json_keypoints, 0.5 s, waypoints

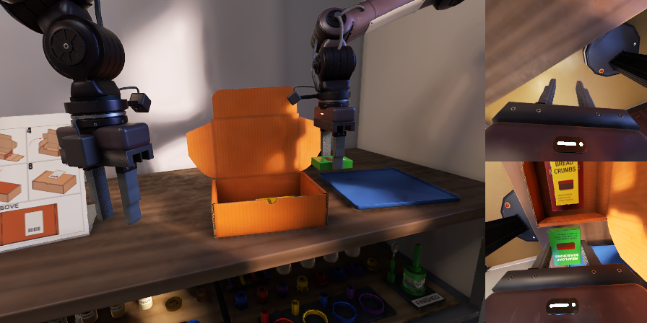R 361 -139 131, 0 0 -100, 90 -43 0, 55. L 338 310 141, 0 0 -100, -77 -64 0, 40. Base. Camera -44 323 293, 84 -48 -26, -50 -86 -5
{"right": {"points": [361.0, -139.4, 250.6, 327.1, -123.4, 130.6, 394.6, -155.2, 130.5]}, "left": {"points": [337.7, 310.2, 260.7, 314.8, 290.7, 140.7, 360.7, 328.8, 140.6]}, "base": [0.0, 0.0, 0.000]}

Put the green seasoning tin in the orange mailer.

{"right": {"points": [411.1, -44.4, 239.2, 377.8, -29.6, 119.3, 443.8, -59.3, 119.1]}, "left": {"points": [337.0, 310.6, 260.4, 314.0, 291.2, 140.5, 360.0, 329.3, 140.4]}, "base": [0.0, 0.2, 0.000]}
